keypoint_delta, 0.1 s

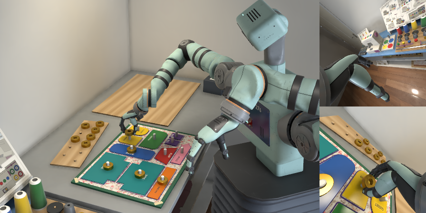R -131 833 1441, 0 100 0, -87 0 49, 34, tips 13 15 104, 20 62 105, 5 62 105. L 108 492 716, 1 100 0, 87 0 49, 81, tips 13 10 103, 18 -89 104, 3 -90 105. Base. Camera 885, 0 44 90, 100 0 0

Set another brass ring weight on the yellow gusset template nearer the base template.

R500516500487500507513501492t501510498i499494499m500495499 L500500500500500500500500500 B500500500
